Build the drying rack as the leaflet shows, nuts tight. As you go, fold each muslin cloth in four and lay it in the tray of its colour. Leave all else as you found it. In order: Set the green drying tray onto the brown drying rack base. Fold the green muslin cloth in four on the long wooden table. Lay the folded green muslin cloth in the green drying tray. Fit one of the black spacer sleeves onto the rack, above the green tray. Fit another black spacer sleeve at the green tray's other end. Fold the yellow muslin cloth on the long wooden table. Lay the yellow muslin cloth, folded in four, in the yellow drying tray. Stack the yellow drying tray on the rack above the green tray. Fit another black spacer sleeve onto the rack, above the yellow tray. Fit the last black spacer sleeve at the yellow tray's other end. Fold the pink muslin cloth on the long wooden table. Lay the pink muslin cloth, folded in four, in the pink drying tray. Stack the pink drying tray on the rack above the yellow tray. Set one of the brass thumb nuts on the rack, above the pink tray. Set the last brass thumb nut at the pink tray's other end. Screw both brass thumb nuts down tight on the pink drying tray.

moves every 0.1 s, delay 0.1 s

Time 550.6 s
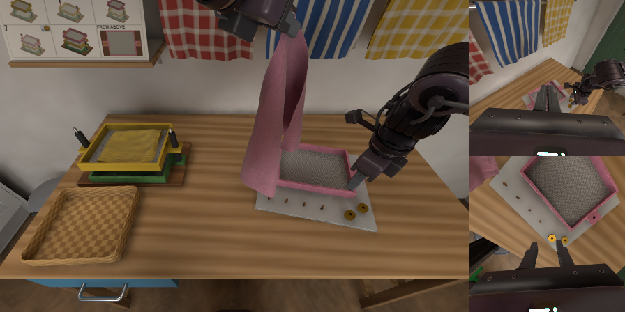C547 R576606326500600508576495565036e625529265 L522524337566550556565500424002e409503277 E500547

B469545500
B472540500
B476534500
B481529500
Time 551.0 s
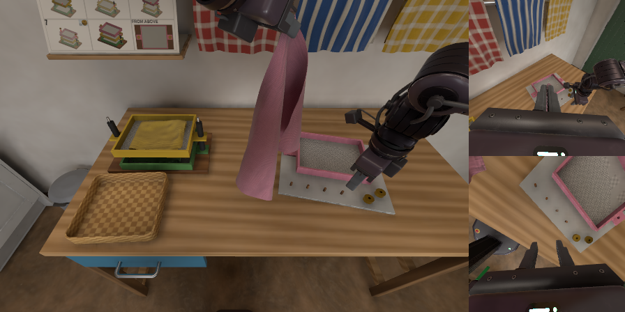C547 R576606326500600508576494564036e624529265 L522524337566550556565500424002e408503277 E500547

B486522500
B490515500
B495507500
hold
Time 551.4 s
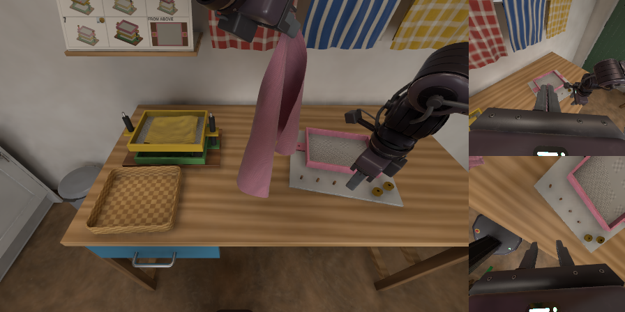C547 R576606326500600508576494564036e623529264 L522524338566550556565500424002e407503276 E500547

hold
hold
hold
hold
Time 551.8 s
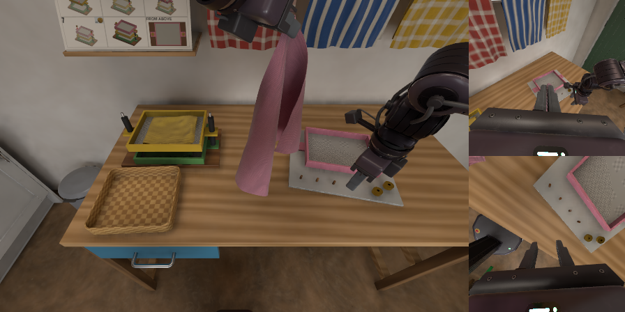C547 R576606325500600508576495564036e621529263 L522524337566550556565500424002e405503275 E500547

hold
hold
hold
hold
